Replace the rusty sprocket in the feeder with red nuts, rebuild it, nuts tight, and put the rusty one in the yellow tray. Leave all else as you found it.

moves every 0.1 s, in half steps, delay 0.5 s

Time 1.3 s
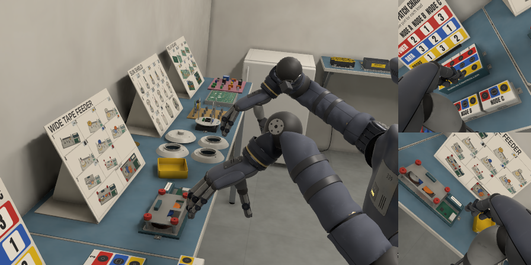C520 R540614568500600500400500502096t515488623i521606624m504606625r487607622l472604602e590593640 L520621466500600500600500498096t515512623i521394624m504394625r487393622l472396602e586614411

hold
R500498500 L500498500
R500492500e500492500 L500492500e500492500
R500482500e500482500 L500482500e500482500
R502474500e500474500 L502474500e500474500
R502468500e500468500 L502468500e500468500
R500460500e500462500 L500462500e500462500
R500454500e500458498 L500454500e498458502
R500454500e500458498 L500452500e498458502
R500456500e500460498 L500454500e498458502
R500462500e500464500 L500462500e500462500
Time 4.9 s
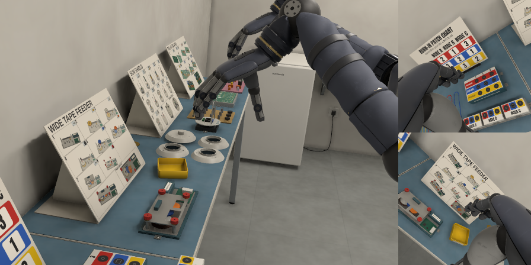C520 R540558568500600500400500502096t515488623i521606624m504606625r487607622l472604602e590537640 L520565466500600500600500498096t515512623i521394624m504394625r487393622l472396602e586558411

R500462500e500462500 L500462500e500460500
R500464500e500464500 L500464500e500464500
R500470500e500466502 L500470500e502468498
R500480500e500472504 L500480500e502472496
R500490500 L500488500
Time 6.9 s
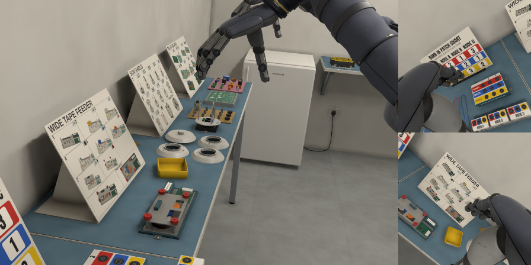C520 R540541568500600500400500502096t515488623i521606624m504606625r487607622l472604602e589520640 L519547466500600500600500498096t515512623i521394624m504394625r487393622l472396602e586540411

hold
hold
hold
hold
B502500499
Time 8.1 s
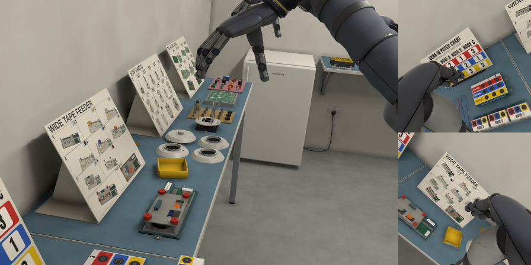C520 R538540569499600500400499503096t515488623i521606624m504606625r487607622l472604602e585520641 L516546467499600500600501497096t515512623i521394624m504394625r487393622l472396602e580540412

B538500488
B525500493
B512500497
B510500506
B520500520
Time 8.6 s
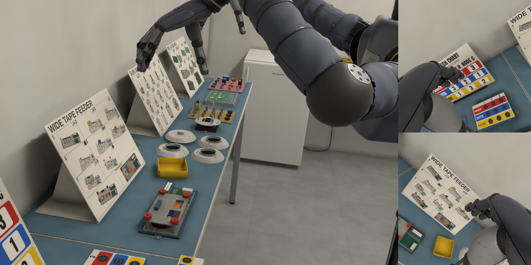C520 R511541577501600500400501508096t515488623i521606624m504606625r487607622l472604602e565520646 L484548477501600500600499492096t515512623i521394624m504394625r487393622l472396602e546540418

L501500497 B534501534
B545502544
R473510495 L475512494 B550502548
B548502545
R503498497 B540501538
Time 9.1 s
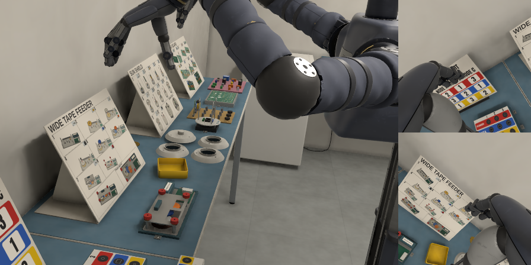C520 R502540578499600500400499507096t515488623i521606624m504606625r487607622l472604602e552520647 L475546477499600500600501493096t515512623i521394624m504394625r487393622l472396602e536540418

L520492502 B528501526
B512500512
R524492510 L523490508
hold
R514496506
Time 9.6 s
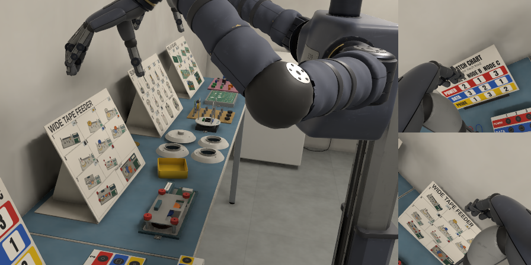C520 R468542558501600500400501492096t515488623i521606624m504606625r487607622l472604602e509520634 L457548455501600500600499508096t515512623i521394624m504394625r487393622l472396602e531540406

hold
hold
L484508496
hold
hold
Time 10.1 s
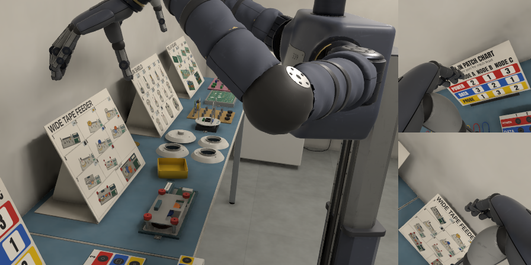C520 R467540555499600500401499489096t515488623i521606624m504606625r487607622l472604602e504520632 L459546451499600500599501511096t515512623i521394624m504394625r487393622l472396602e531540404

hold
hold
Rr500499500
Ri501500500m501500500r500482501l500495503
Ri502500500r501452490l503467506 L498502499
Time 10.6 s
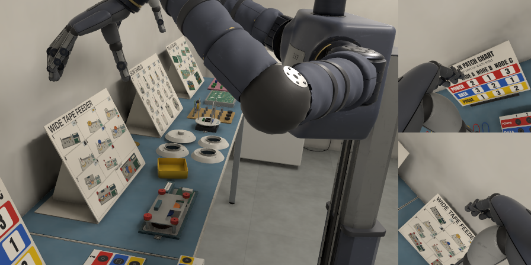C520 R464541554500600500401501489096t515488623i521606624m504606625r487607622l472604602e504520632 L457548450501600500599499511096t515512623i521394624m504394625r487393622l472396602e531540404

Rm502500500r502437461l507440489
Ri502500500r502455449l507442460
Rr501481460l502469454
Rr501498480l501494468
Rl501501491
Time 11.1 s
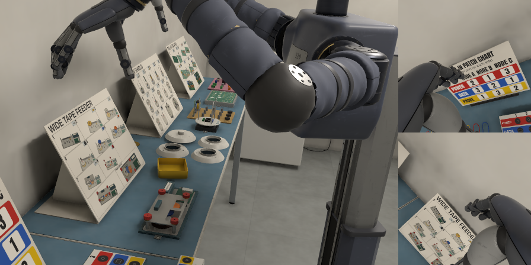C520 R464541554500600500401500489096t515488623i522606624m504606625r488596623l472601604e504520632 L457548450500600500599500511096t515512623i521394624m504394625r487393622l472396602e531540404

Rr500500495l501500498
R500502500r500500498l500500498
R502506499500498500500r500500498l500500498
R499512496500496500500l500500498
R496518495501494498500e491518496
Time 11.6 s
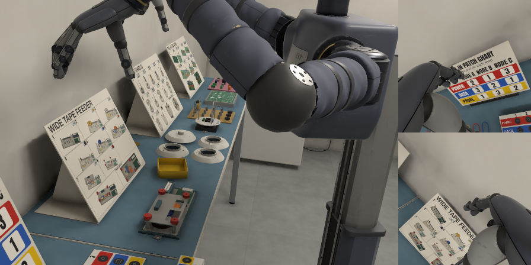C520 R465541554500600500401500489096t515488623i524605624m506606625r490540570l478539562e504520632 L458547451500600500599500511096t515512623i521394624m504394625r487393622l472396602e531540404

R495524491501492498500e486528496
R495530489501492498500e487530498
R497536488499490498500e489532499
R498542486500488500500e487540498
R498548486499486498500e486548496
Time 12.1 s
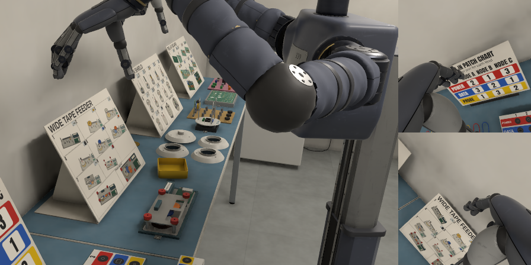C520 R465543554500600500401500487096t515488623i524605624m506606625r490540566l478539560e503522632 L458547451500600500599500511096t515512623i521394624m504394625r487393622l472396602e531540404

R498554484499484498500e488552495
R499558484499484498500e488560493
R501560481499484498500e491562496
R503564482498484499500e495568497 Le498502501
R508566483498484499500e499576496
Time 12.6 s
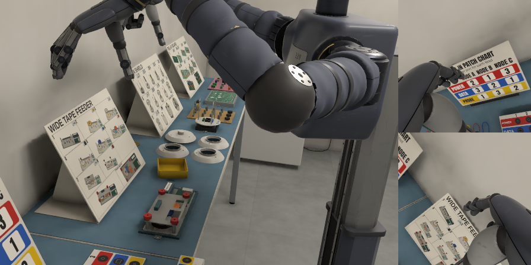C520 R464552550502600501403502477096t515488623i524605624m506606625r490540566l478539560e500532631 L458547451500600500599500511096t515512623i521394624m504394625r487393622l472396602e531540404

R510566485495484497500e505580496
R513570486495484497500e512584499
R515570487496484499500e516580499
R518570489494486500500e523578500
R521568492494486500500e531584500
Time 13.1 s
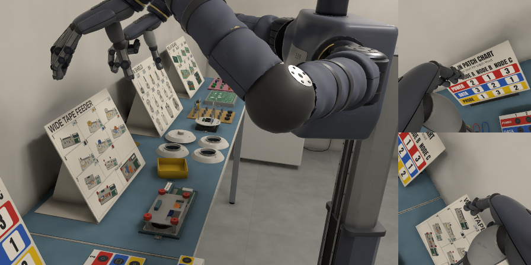C520 R464569546504600500407504462096t515488623i524605624m506606625r490540566l478539560e498550630 L457547450500600500599500511096t515512623i521394624m504394625r487393622l472396602e531541404

R523566493494488502500e537580500
R526566497494490502500e546582500
R527566501494492502500e552578502
R528564504496494501500e557570503
R527560509496496501500e561564503
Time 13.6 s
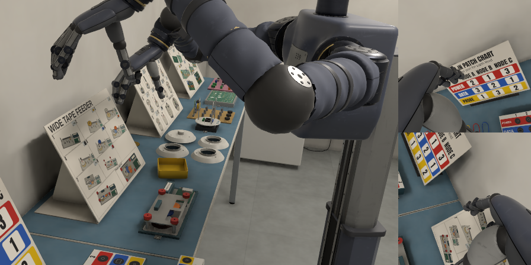C520 R468588542506600496414503449096t515488623i524605624m506606625r490540566l478539560e503573629 L457547450500600500599500511096t515512623i521394624m504394625r487393622l472396602e531541404

R530558512499496502500e565560502
R531556514e566554504
R532552516499498502500e569548503
R532548518501500502500e570542505
R531546520503500503500e569534503
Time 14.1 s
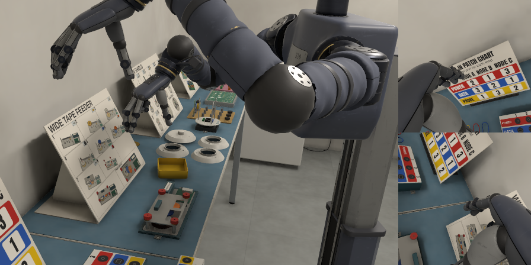C520 R475606542505600492419499442096t515488623i524605624m506606625r490540566l478539560e518593630 L457547451500600500599500511096t515512623i521394624m504394625r487393622l472396602e531541404

R529542523e570528505
R532538524502502501500e566524504
R530536525504502501500e561518503
R527532523505500503500e557512503
R525528522507502502500e552508502
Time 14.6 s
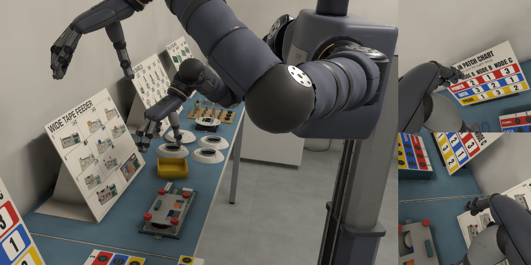C520 R483621546503600491420497441096t515488623i524605624m506606625r490540566l478539560e537606631 L458547450500600500599500511096t515512623i521394624m504394625r487393622l472396602e531541404

R524524520506502500500e546506501
R522520519504500501500e540504503
R517516516504500501500e534502503
R513512515504502501500e527500501
R512510511e521500500
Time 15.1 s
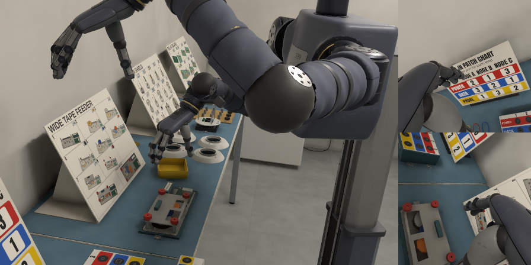C520 R491631553501600495419498441096t515488623i524605624m506606625r490540566l478539560e554610633 L458547451500600500599500511096t515512623i521394624m504394625r487393622l472396602e531541404

R508508506502500499500e515502500
R503502503
hold
hold
R502504499500508500500t500502501i500497501m500498500
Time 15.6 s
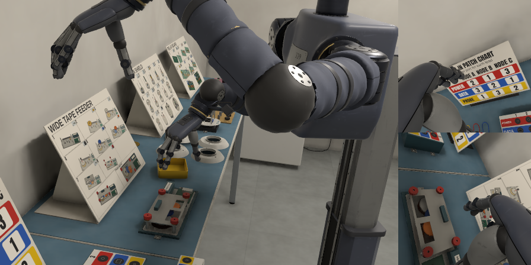C520 R496635558500600499418500442096t515488623i524605624m506606625r490540566l478539560e563611633 L458547451500600500599500511096t515512623i521394624m504394625r487393622l472396602e531541404

R502506499502518501500t500510501i500487501m500490500
R504506499502524501500t500511501i500485501m500488500
R503506497500526500500t500513501i500488500m500488500
R503510497500526500500t500512500i500490500m500488500
R504512499500528500500t500512500i500489500m500488500
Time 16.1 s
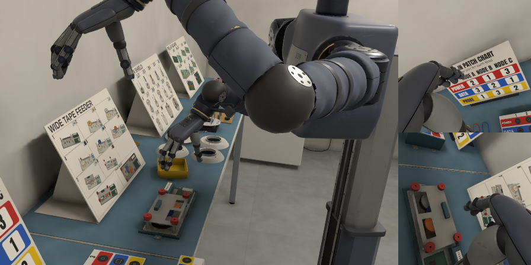C520 R497636559500600500417500444096t515488623i524605624m506606625r490540566l478539560e565611633 L457547451500600500599500511096t515512623i521394624m504394625r487393622l472396602e531541404

R504512499500530500500t500512500i500489500m500488500
R505514496500532500500t500512500i500489500m500488500
R505514496500534500500t500511500i500489500m500488500
R505516496500534500500t500509500i500494500m500489500
R505518496500534500500t500503500i500495500m500495500
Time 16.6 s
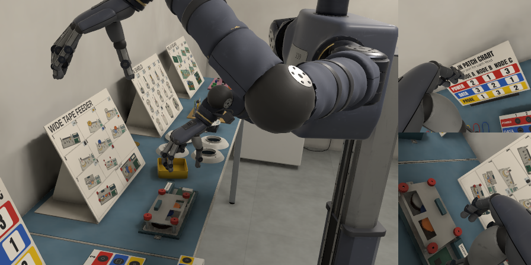C520 R498639558500600500405500469060t515508624i524582626m506585625r490540566l478539560e571617624 L457547450500600500599500511096t515512623i521394624m504394625r487393622l472396602e531541404

R505520496502536499500t500503500m500497500
R505520496502536499500t500500499
R505520496500536500500t500506499i499496499m500496499r500500499l501500499e518510455
R505522496500536500500t500502500i500500499m500499500r500500501l501500500e508508469
R505520496500536500500t500505499i500498499m500498499r500501500e494506479
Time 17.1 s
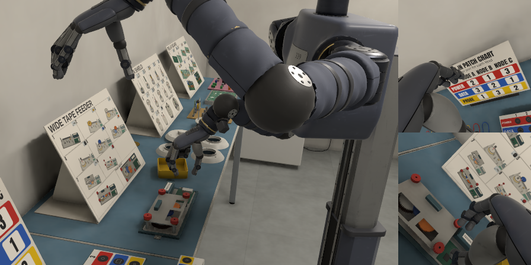C520 R499643557500600500400500498035t515521625i524571626m506570625r490540566l478539560e579622611 L458547450500600500599500511096t515512623i521394624m504394625r487393622l472396602e531541404

R504518499500534500500t500500501i500502500m500502500r500500501e487506485
R502518499500534500500e485506483
R501516498502534499500e490506474
R501514498502532499500t500499500e500506463
R501514498500530500500e505506459
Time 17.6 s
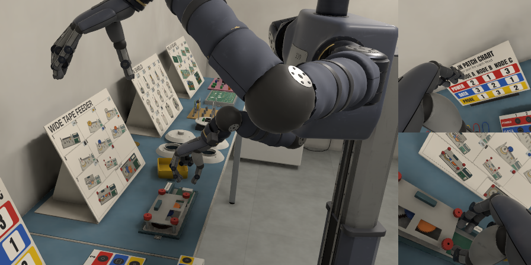C520 R501649556500600500405500532028t515525624i524568625m506568625r490540566l479539559e582624600 L458547450500600500599500511096t515512623i521394624m504394625r487393622l472396602e531541404

R502512499500530500500e504504462
R502510501500528500500
R500508500500526500500
R500508500500524500500
R500506500500520500500
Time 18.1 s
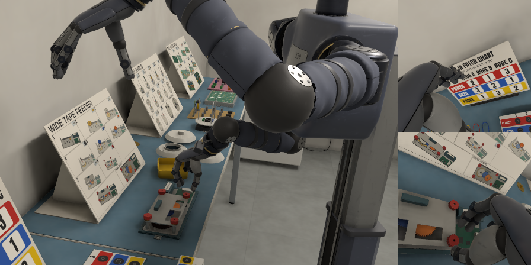C520 R501653556500600500420500560030t515524625i523569625m506570625r490540566l479539560e580626592 L458547450500600500599500511096t515512623i521394624m504394625r487393622l472396602e531541404

hold
hold
R500500500500500500500
hold
R501500502
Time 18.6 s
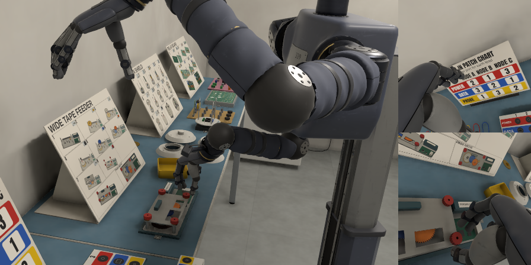C520 R501656556500600500437500578030t515524624i523569625m506570625r490540566l479539560e581626583 L458547450500600500599500511096t515512623i521394624m504394625r487393622l472396602e531541404

R499504504
R500508506
R501512504
R501516502
R501518502
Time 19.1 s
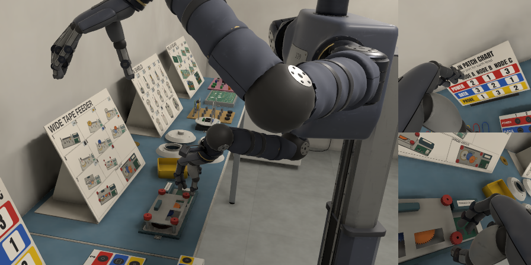C520 R501656556500600500437500578030t515524624i523569625m506570625r490540566l479539560e581626583 L458547450500600500599500511096t515512623i521394624m504394625r487393622l472396602e531541404

R501518502
hold
R500504500500502500500
R500500500
hold
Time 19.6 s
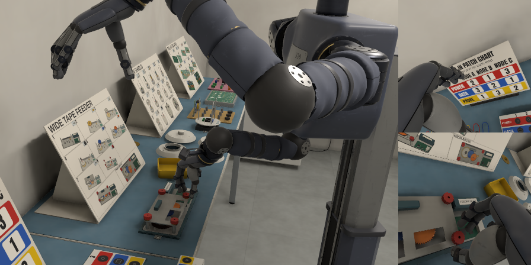C520 R501659557500600500437500578030t515524624i523569625m506570625r490540566l479539560e582626584 L458547451500600500599500511096t515512623i521394624m504394625r487393622l472396602e531541404

Rt500505500i501498501m500497501
Ri500491501m500491501
R500500500500498500500t500505500i500496500m500495500
Rt500505500i500493500m500494500
R500502500500498500500t500504500
Rt500502499i500497499m500498499r500500499
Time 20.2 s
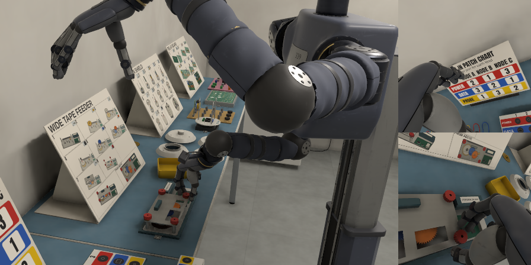C520 R501661557500600500438500578030t515524624i523569625m506570625r490540566l479539560e582626584 L458547450500600500599500511096t515512623i521394624m504394625r487393622l472396602e531541404

R500502500500496500500t501508497i499495498m500496498r500500498l500501498
R500502500500484500500t501515495i499493497m500494497r500500497l500500497
R500500500500468500500t501517494i499492497m500493497r500500497e501498548
R500500500500450500500t501518494i499491497m500493497r500500497l501500497e490494582
R501500502500436500500t501519494i498490497m500491497r500500497
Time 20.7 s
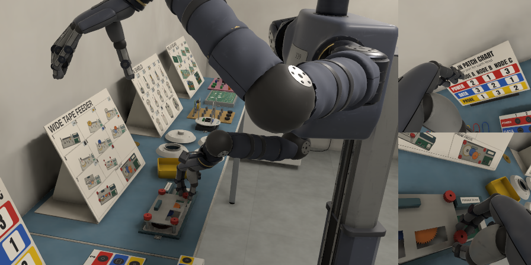C520 R501660557500600500437500578017t515530625i524562626m506562626r490540566l479539560e582626584 L458547450500600500599500511096t515512623i521394624m504394625r487393622l472396602e531541404

R499500502498420499500m500491496r500500497l501501498e481474622
R498500501499406498500r500500497l500500498
R500500500500400500500l500500498
R500500500498400501500t501517494i499491497m499493497r500501497l500500498e436430634
R500500500498400499500t501516495m499494497l500501498
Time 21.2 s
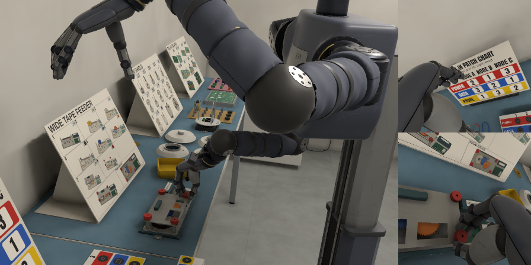C520 R501661557500600501417499556013t516532624i524561625m506560625r490540562l479539556e581625600 L458547450500600500599500511096t515512623i521394624m504394625r487393622l472396602e531541404

R500500500499400498500t501515495i499492497
R502502499499400498500t501514495r499501499l500501499
R502502499498402499500i498492498m500494498l500501499
R501500502498408499500t501515495r500501499
R501500502499414498500t501518494i498491497m500493497r500501499l500501499
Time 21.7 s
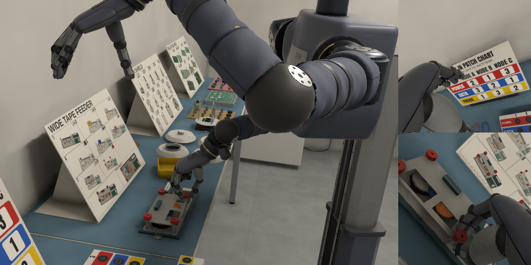C520 R501661557500600501405500470013t516532624i524561625m506560625r490540558l479540553e566609636 L458547451500600500599500511096t515512623i521394624m504394625r487393622l472396602e531541404

R499502502500418500500i499489496m500492496
R499502502500418500500t501516494i499490496r500502499
R501502502499414498500t501515495m500493497
R500502500499406498500i498490497
R500500500500400500500t501517495m500492497
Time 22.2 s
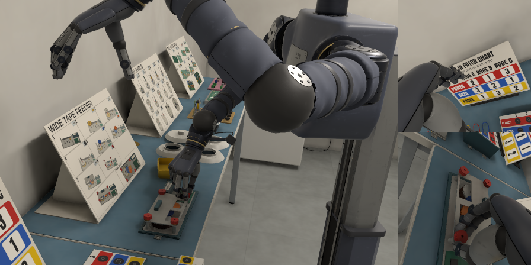C520 R501661557500600500466500406013t515533624i523561626m506560625r490541557l478541551e540589648 L457547451500600500599500511096t515512623i521394624m504394625r487393622l472396602e531541404

R500500500502400499500
R500500500502400499500
R500500500500400500500t501515495
R500500500500400500500t501514495i498491497m500493497
R500500500502400499500t501512496i498492498m500494498e443494431
